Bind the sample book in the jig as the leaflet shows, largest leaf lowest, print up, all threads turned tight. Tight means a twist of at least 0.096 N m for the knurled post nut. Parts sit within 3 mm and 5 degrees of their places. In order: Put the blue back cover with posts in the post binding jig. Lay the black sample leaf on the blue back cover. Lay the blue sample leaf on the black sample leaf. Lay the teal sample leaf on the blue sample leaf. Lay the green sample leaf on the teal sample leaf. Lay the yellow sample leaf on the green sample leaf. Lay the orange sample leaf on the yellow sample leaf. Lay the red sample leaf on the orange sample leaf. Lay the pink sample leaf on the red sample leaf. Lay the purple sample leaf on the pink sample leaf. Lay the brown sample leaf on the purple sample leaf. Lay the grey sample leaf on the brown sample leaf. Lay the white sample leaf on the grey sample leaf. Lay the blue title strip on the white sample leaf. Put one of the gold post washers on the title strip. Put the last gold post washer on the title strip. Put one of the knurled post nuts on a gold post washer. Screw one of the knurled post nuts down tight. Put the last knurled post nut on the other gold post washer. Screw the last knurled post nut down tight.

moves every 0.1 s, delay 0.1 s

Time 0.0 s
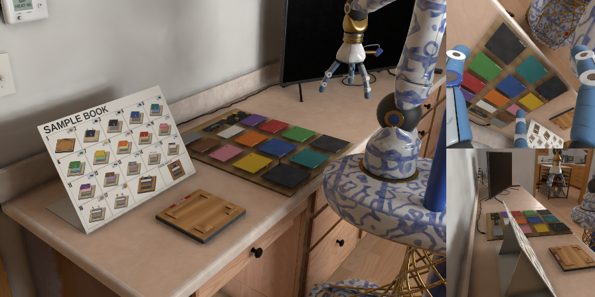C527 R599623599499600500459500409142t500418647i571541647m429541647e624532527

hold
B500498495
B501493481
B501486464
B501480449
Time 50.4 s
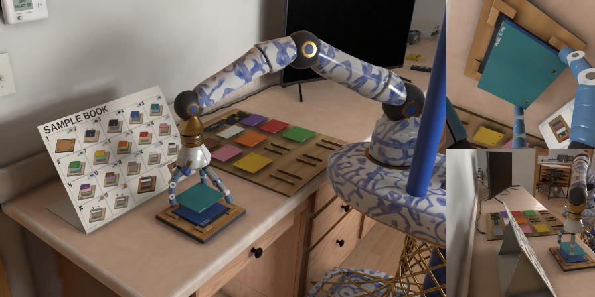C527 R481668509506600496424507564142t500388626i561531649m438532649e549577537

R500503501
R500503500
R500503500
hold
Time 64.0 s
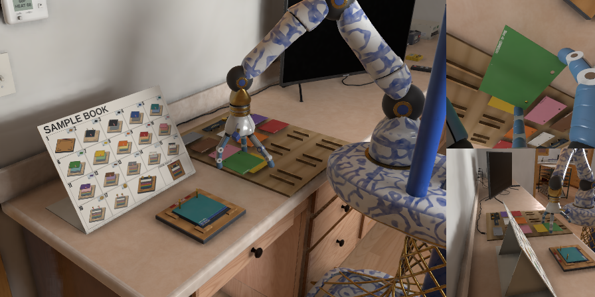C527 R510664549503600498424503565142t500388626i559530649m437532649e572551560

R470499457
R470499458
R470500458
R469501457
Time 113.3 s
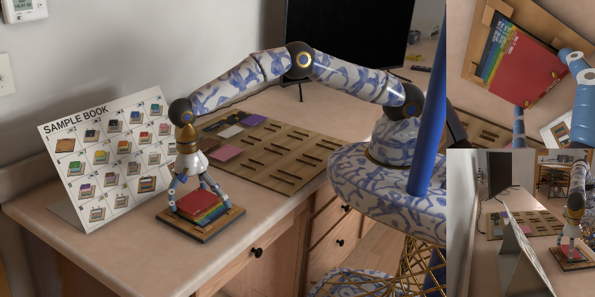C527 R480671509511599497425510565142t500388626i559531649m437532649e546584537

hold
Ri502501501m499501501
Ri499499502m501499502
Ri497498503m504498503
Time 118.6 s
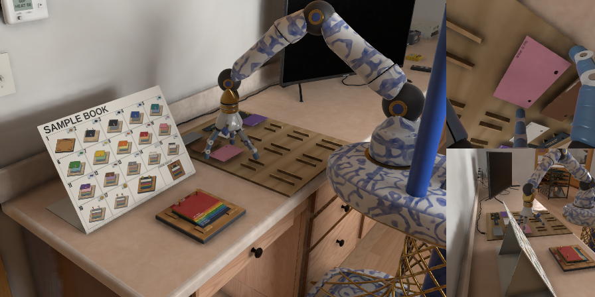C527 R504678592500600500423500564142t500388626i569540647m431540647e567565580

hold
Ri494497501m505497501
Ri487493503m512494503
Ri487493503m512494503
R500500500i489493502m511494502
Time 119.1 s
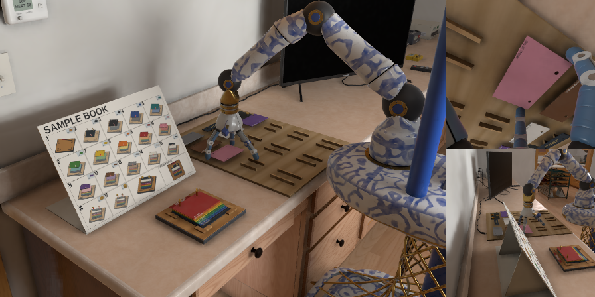C527 R504678592500600500423500564142t500388626i564537648m436537648e567565580

Ri485493502m514493502
Ri483494502m515494502
Ri484496502m514497502
Ri484497502m514499502
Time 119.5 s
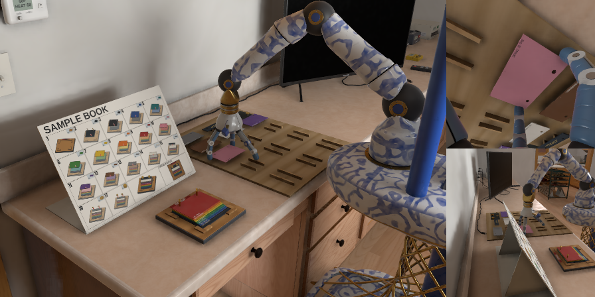C527 R504678592500600500423500564142t500388626i561531649m438532649e567565580

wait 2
R500494500
R500487500
R500481500
R500477500
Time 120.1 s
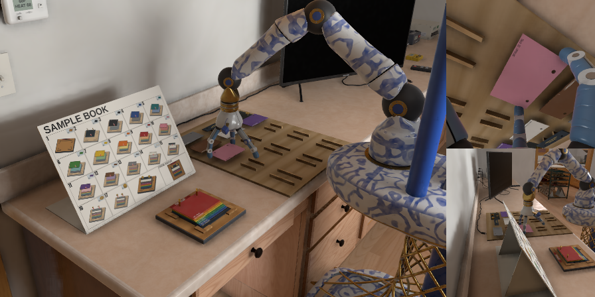C527 R504675592500600500423500564142t500388626i561531649m438532649e568564580

R500477500
R500480500
R500488500
hold
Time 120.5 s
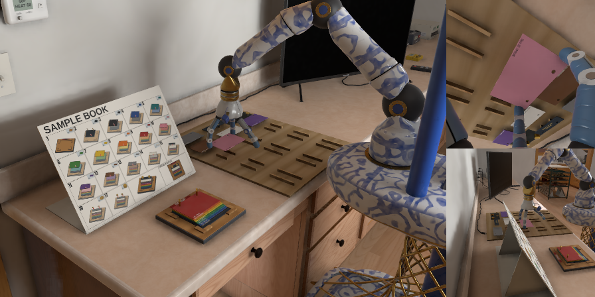C527 R504665592500600500423500564142t500388626i561531649m438532649e571559578

hold
R498499487
R496497473
R494496460
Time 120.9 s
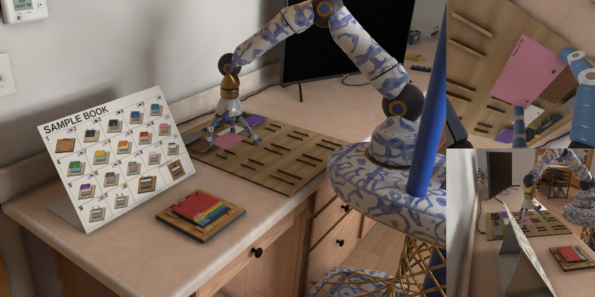C527 R503665588500600500423500564142t500388626i561531649m438532649e571558575

R492497452
R490497448
R488497447
R487498447e489503480
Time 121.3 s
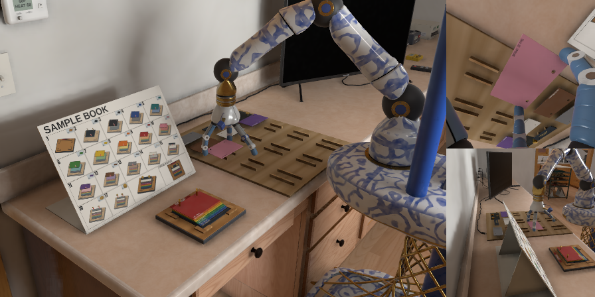C527 R500664570500600500423500564142t500388626i561531649m438532649e568557568

R486499447
R485499449
R484499448
R483500449
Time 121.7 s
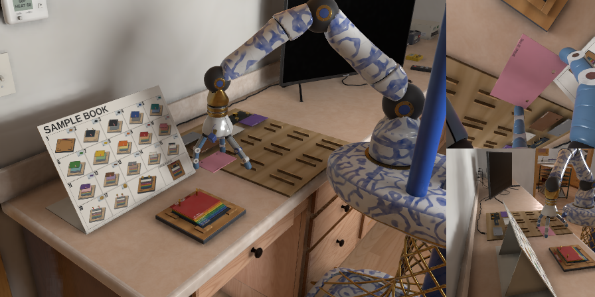C527 R494663547500600500423500564142t500388626i561531649m438532649e563559558

R483500448
R483501449
R483503450
R486505458
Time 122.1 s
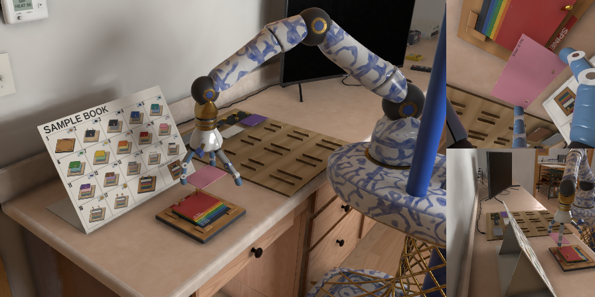C527 R485663522501600500423500564142t500388626i561531649m438532649e554568543

R489507467
R494507480
R497507490
R499506497
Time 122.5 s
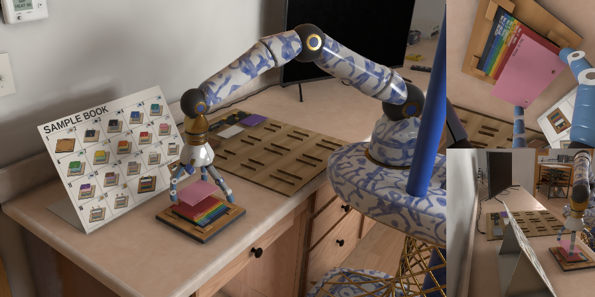C527 R481666510501600500423500564142t500388626i561531649m438532649e551573538

R499506500
R500505501
R500503501
R500502500
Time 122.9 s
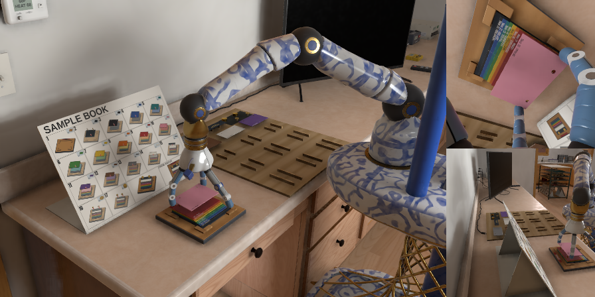C527 R481668509500600500423500564142t500388626i561531649m438532649e550574537

R500503500
hold
hold
hold
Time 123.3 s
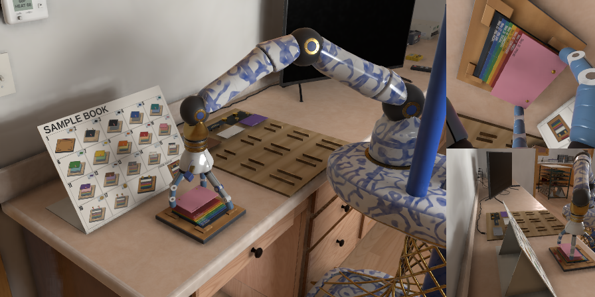C527 R481670509500600500423500564142t500388626i561531649m438532649e550575537

R500501500
R500503500
R500504500
R500503500
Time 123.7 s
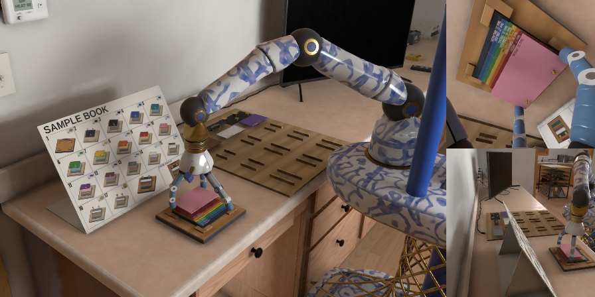C527 R481671509500600500423500564142t500388626i561531649m438532649e550575537

R501502500
hold
R500500501
hold
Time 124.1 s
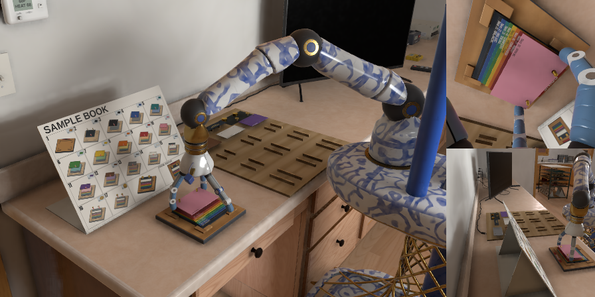C527 R481671509500600500423500564142t500388626i561531649m438532649e550575537

R500500500
hold
R500500500
R500501500
R500502500
R500503500
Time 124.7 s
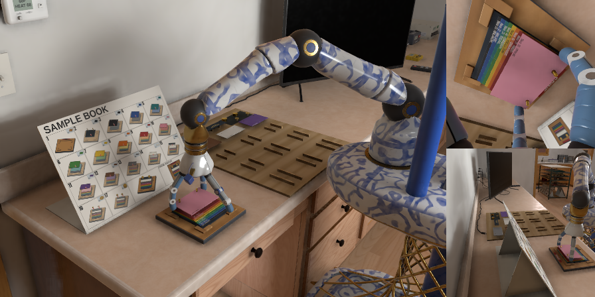C527 R481672509500600500423500564142t500388626i561531649m438532649e549576537

R500503500500501500500
hold
hold
hold
